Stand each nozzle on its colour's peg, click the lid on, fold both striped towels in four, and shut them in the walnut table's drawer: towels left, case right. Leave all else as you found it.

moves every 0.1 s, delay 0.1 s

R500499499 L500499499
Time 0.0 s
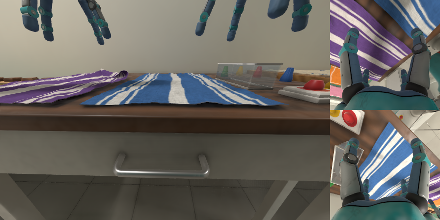C523 R533486307500600500402500519126t500427623i572500623m500572623r428500623e598444278 L451485320500600501598500480126t500573623i573500623m500427623r427500623e384444295 E511523

R500497499 L500497499
R500494499e500500501 L500494499e500500501
R500489499e499499502 L500490499e500498502
R499486499e499495501 L499486499e500494501
R500483498e499491500 L500482499e500490501
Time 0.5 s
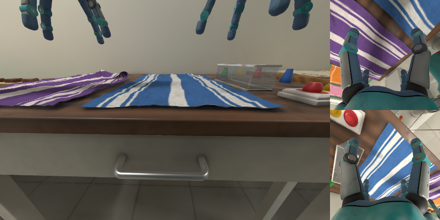C523 R533486307500600500402500519126t500427623i572500623m500572623r428500623e597446278 L451485320500600501598500480126t500573623i573500623m500427623r427500623e384446295 E511523

R500479498e499488500 L500479498e501486501
R500475499501500500500e498484499 L500475499501500500500e501483500
R499473499e497483499 L499473499e501483500
R499474499e497482499 L500474499e502483500
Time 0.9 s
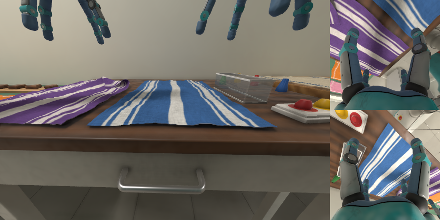C523 R533486307500600501402500519126t500427623i572500623m500572623r428500623e597448278 L451485320500600501598500480126t500573623i573500623m500427623r427500623e385448296 E511523

R500477500e498483499 L500477499e502483500
R500479499e499484499 L500479499e501483500
R500479499e499482499 L500479499e501482500
R500477499e499481499 L500477499e501481500
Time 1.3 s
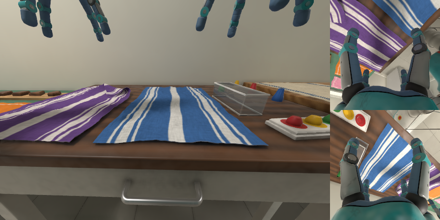C523 R533485307500600501402500519126t500427623i572500623m500572623r428500623e596450277 L451484321500600501598500480126t500573623i573500623m500427623r427500623e385450296 E511523

R500476499e498481499 L500476499e501480499
R500479499e499483499 L500479499e501482499
R500481499e499484499 L500481499e501484500
R500480499e499484499 L500480499e500484500
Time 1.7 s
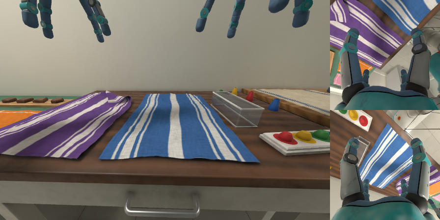C523 R533485307500600501402500519126t500427623i572500623m500572623r428500623e595451277 L451484321500600501598500480126t500573623i573500623m500427623r427500623e386451296 E511523

R500480499e499483500 L500480499e500483500
R500478499e499482500 L500478499e501482500
R499478499e498482500 L500478499e501482500
R499480499e499483500 L499479499e501483500
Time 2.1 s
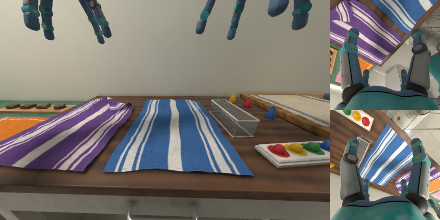C523 R533485307500600501402500519126t500427623i572500623m500572623r428500623e595453277 L451485321500600501598500480126t500573623i573500623m500427623r427500623e386453296 E511523

R500478499e499482500 L499478499e501482500
R500478499e499482500 L500478499e501481500
R500478499e499482500 L500478499e501481500
R500479499e499482500 L500479500e501482500
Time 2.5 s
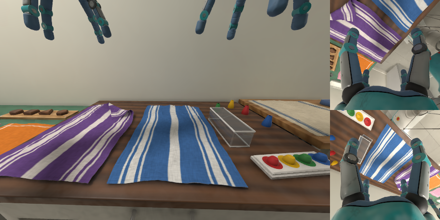C523 R533486307500600501402500519126t500427623i572500623m500572623r428500623e594454277 L451485321500600501598500480126t500573623i573500623m500427623r427500623e387454296 E511523

R500480500e499483500 L500480500e501483500
R500481499e499485500 L500482499e501485501
R500480499e499484500 L500480499e500484501
R500479499e499483500 L500479499e500482501
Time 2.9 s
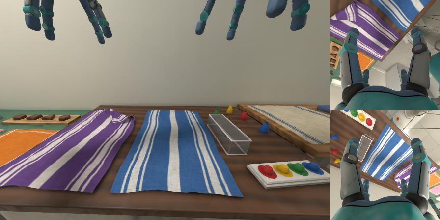C523 R533486307500600501402500519126t500427623i572500623m500572623r428500623e594455277 L451485321500600501598500480126t500573623i573500623m500427623r427500623e387455296 E511523

R500478499499500500500e499482500 L500478499e500481500
R500480499e499483500 L500480498499500500500e500483501
R499478499500500500500e499483501 L500478499e501483501
R499477499e499483501 L500477499e501482501
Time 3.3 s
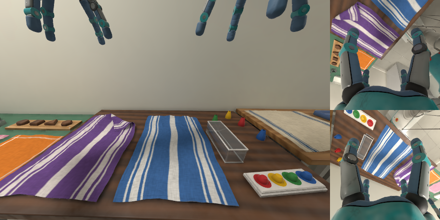C523 R533486307500600500402500519126t500427623i572500623m500572623r428500623e594456277 L451485321500600501598500480126t500573623i573500623m500427623r427500623e387456296 E511523

R500478499e499483501 L500478499e500482501
R500480499e500483501 L499479499e500483501
R500482499e501485501 L499482499e499484501
R500486499e500490501 L500487499e499488501
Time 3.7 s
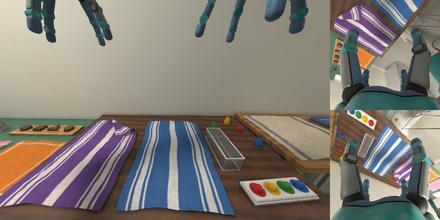C523 R533487308500600501402500520126t500427623i572500623m500572623r428500623e593458277 L451486321500600500598500480126t500573623i573500623m500427623r427500623e387458297 E511523

R500491499 L500491499e501494501
R500495499 L500495499e501500501
hold
hold
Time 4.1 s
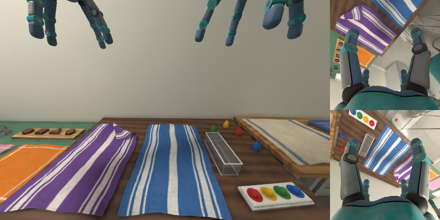C523 R533488308500600500402500519126t500427623i572500623m500572623r428500623e593461278 L451487321500600500598500480126t500573623i573500623m500427623r427500623e387459297 E511523

hold
B500500502
B499500511
B498500526
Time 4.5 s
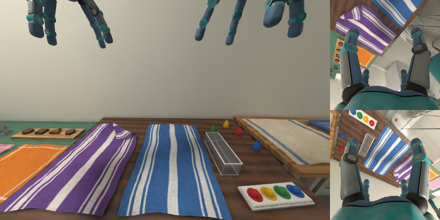C523 R533488308500600500402500519126t500427623i572500623m500572623r428500623e593460277 L451487321500600500598500480126t500573623i573500623m500427623r427500623e388459298 E511523

R498498497 L498498497 B498500542
B497502554
B496503563
R500499501 B496505570
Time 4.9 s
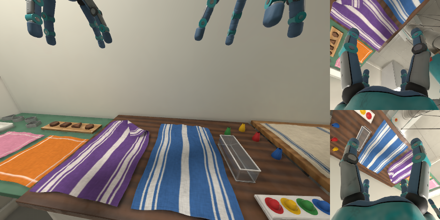C523 R533488307500600501402500519126t500427623i572500623m500572623r428500623e595460276 L451487321500600500598500480126t500573623i573500623m500427623r427500623e389459300 E511523

R499499501 B496507573
B496510569
B497512562
L500498500 B497514553
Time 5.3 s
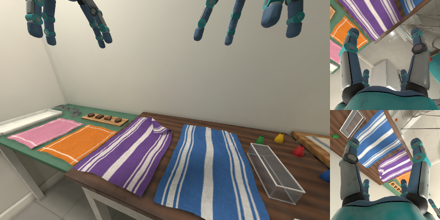C523 R533488308500600501402500519126t500427623i572500623m500572623r428500623e594460276 L451487321500600500598500480126t500573623i573500623m500427623r427500623e389459300 E511523

R501499500 B498516538
B499518524
B505519514
L501499498 B517520516
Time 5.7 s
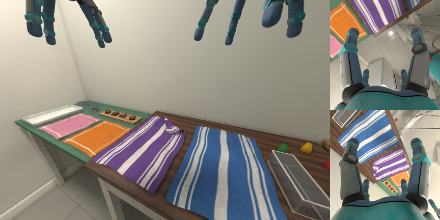C523 R533488308500600500402500520126t500427623i572500623m500572623r428500623e593460277 L451487321500600500598500480126t500573623i573500623m500427623r427500623e388459298 E511523

B533521515
B546520515
B554518521
R502499500 B557518524
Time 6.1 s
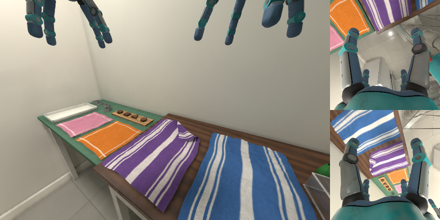C523 R533488308500600501402500519126t500427623i572500623m500572623r428500623e593460273 L451487321500600500598500480126t500573623i573500623m500427623r427500623e388459296 E511523

B554518519
B545519510
L500498498 B531520498
hold
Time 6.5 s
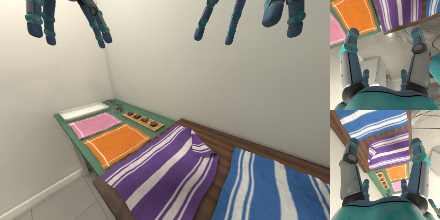C524 R533488308500600500402500519126t500427623i572500623m500572623r428500623e593460274 L451488321500600500598500480126t500573623i573500623m500427623r427500623e388459295 E511523

R500496492 L500496493
hold
hold
R498500504
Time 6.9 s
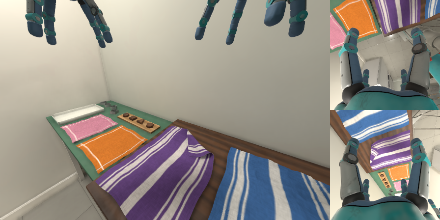C523 R533488307500600501402500519126t500427623i572500623m500572623r428500623e593460278 L451487321500600501598500480126t500573623i573500623m500427623r427500623e387459298 E511523

L499499501
hold
hold
hold
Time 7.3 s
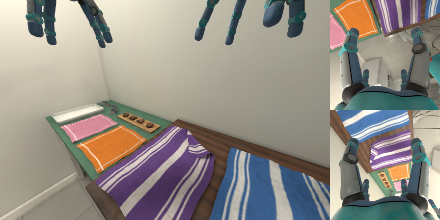C523 R533488308500600501402500519126t500427623i572500623m500572623r428500623e593460278 L451487321500600500598500480126t500573623i573500623m500427623r427500623e387459297 E511523

hold
R500498499 L500498499 B500500500
R500492498e498500502 L500491498e501499502
R499482496e496496503 L499482496e502494503
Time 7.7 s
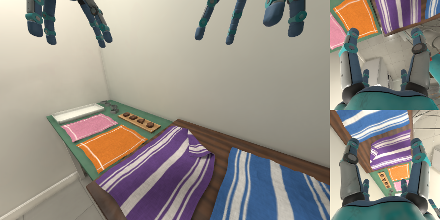C524 R533488307500600500402500519126t500427623i572500623m500572623r428500623e593460277 L451487321500600500598500480126t500573623i573500623m500427623r427500623e387459297 E511523

R501477499e497491502 L501478499e504489504
R502479501e497489502 L502478503e504488504
R501480500e498489502 L501480501e503487503
R500486498e499491501 L500486498e501491502
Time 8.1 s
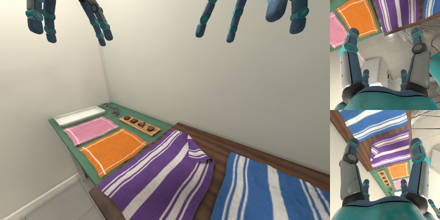C523 R533487307500600500402500519126t500427623i572500623m500572623r428500623e592465278 L452486322500600500598500480126t500573623i573500623m500427623r427500623e389464298 E511523

Le501497501
R499499498
hold
hold
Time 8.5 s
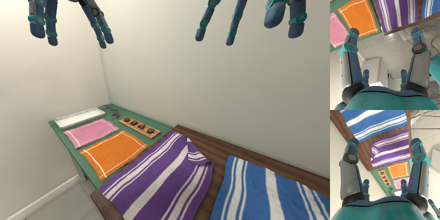C523 R533488307500600501402500519126t500427623i572500623m500572623r428500623e591466279 L452487321500600500598500480126t500573623i573500623m500427623r427500623e389464299 E511523

L499498498
R499498498 E494502
R499498499 L498498498 E476507
L499498499 E447516
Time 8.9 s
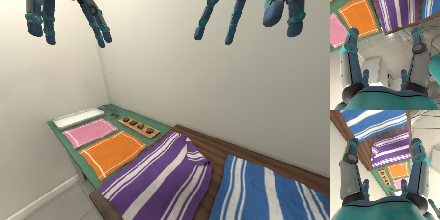C524 R532488308500600501402500518126t500427623i572500623m500572623r428500623e591466280 L450487321500600500598500481126t500573623i573500623m500427623r427500623e388464298 E511524

E413527
E384536
E362543
E351546
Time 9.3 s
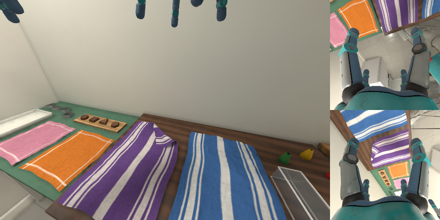C530 R500485315500600501402500481126t500427623i572500623m500572623r428500623e565463311 L419484297500600500598500519126t500573623i573500623m500427623r427500623e370462253 E489530

E351546
E363543
E385536
E416526
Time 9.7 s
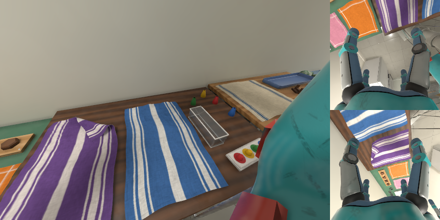C541 R449481301500600500432500427126t500427623i572500623m500572623r428500623e504459335 L394480239500600500569500573126t500573623i573500623m500427623r427500623e381458174 E454541

E451515
hold
hold
hold
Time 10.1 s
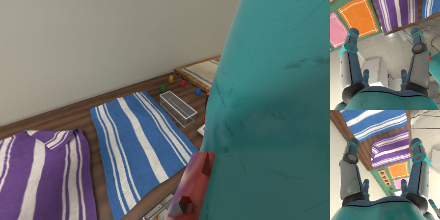C545 R435480289500600500450500414126t500427623i572500623m500572623r428500623e481458334 L395479216500600500551500586126t500573623i573500623m500427623r427500623e396456150 E441545

hold
hold
hold
R503501502500501500500t500505500i495500500m500495500r505500500
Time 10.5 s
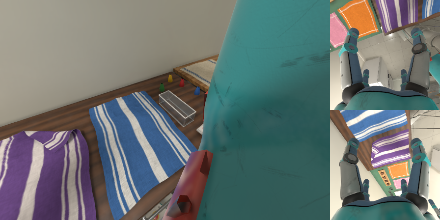C545 R434480288500600500450500413126t500427623i572500623m500572623r428500623e480458334 L395479215500600500550500586126t500573623i573500623m500427623r427500623e396456149 E440545

R505504507500503500500t500512500i488500500m500488500r512500500e508496509
R511511518500506500500t500511500i489500500m500489500r511500500e520491521
R517517529500510500500t500509499i490500499m500490499r510500499e531489530
R522525539500514500500t500506499i490500499m500490499r510500499e542487535
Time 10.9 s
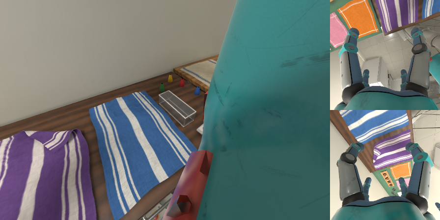C545 R438484294500600501445500417108t500439623i561500624m500561624r439500624e484456339 L395479215500600500550500586126t500573623i573500623m500427623r427500623e397456149 E440545

R526530546500516500500t500505500i489500500m500489500r511500500e547494535
R528531549500517500500t500505500i488500500m500488500r512500500e547508532
R528532550500518500500t500506500i488500500m500488500r512500500e547516528
R527533550500518500500t500508500i488500500m500488500r512500500e549514524
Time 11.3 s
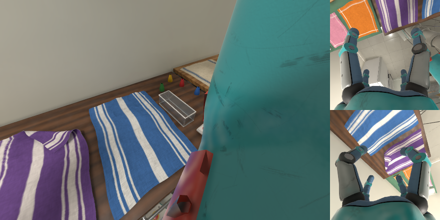C545 R448497314500600500426500432089t500446623i548500623m500548623r452500623e503455354 L395479215500600500550500586126t500573623i573500623m500427623r427500623e396456149 E440545

R527533550500517500500t500509500i488500500m500488500r512500500e548513519
R528532549500517500500t500509500i488500500m500488500r512500500
R528532549500518500500t500508500i495500500m500495500r505500500
R528533550500518500500t500512500i495500500m500495500r505500500
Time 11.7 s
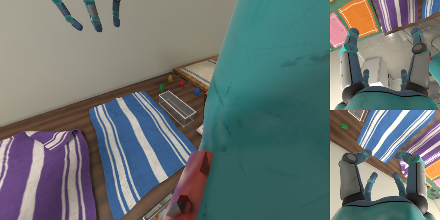C545 R460512335500600500411500454065t500456623i535500623m500535623r465500623e524461362 L395479215500600500550500586126t500573623i573500623m500427623r427500623e396456149 E440545

R527533550500517500500t500512500i497500500m500497500r503500500
R527533550500517500500t500506499i487500497m500487497r513500497
R527533549500518500500t500502500i498500500m500498500r502500500
R528533549500518500500t500506499i492500498m500492498r508500498
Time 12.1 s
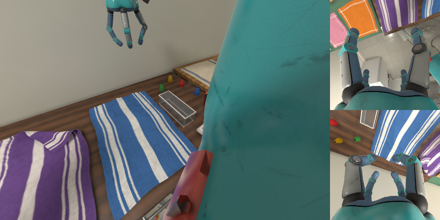C545 R471527357500600500402500479046t500467623i527500622m500527622r473500622e541465365 L395479215500600500550500586126t500573623i573500623m500427623r427500623e396456149 E440545

R527531548500517500500t500502500i504500501m500504501r496500501
R523527542501514500500i504500501m500504501r496500501
R519522533501512500500
R512514521500508500500t500499501
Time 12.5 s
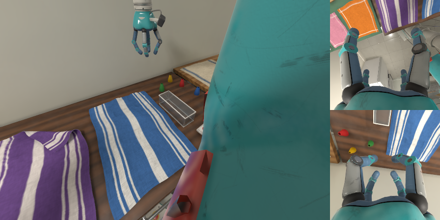C545 R481540377500600500400500502045t500470623i529500623m500529623r471500623e549468364 L395479215500600500550500586126t500573623i573500623m500427623r427500623e396456149 E440545

R507506511500504500500
R503501504
hold
hold
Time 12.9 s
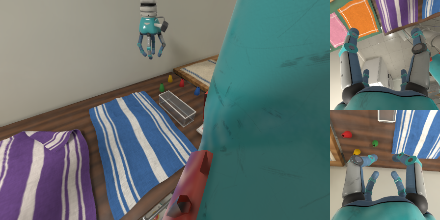C545 R484543382500600500400500508048t500469623i530500623m500530623r470500623e551469364 L395479215500600500550500586126t500573623i573500623m500427623r427500623e396456149 E440545

hold
hold
hold
R501498499
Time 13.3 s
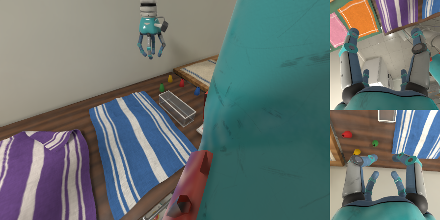C545 R484543382500600500400500508048t500469623i530500623m500530623r470500623e551469364 L395479215500600500550500586126t500573623i573500623m500427623r427500623e396456149 E440545

hold
R500498499
R500498499
hold
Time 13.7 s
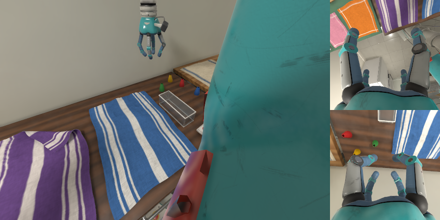C545 R484543381500600500400500508048t500469623i530500623m500530623r470500623e551469364 L395479215500600500550500586126t500573623i573500623m500427623r427500623e396456149 E440545

R502500500
R503503501
R505510502
R507519505
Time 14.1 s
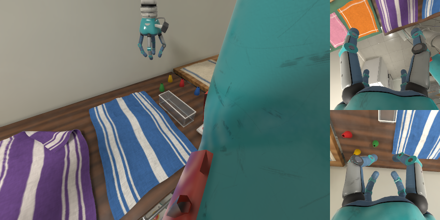C545 R485544382500600500400500508048t500469623i530500623m500530623r470500623e551469364 L395479215500600500550500586126t500573623i573500623m500427623r427500623e396456149 E440545

R511529508500501500500
R515538510
R516543510
R515543510
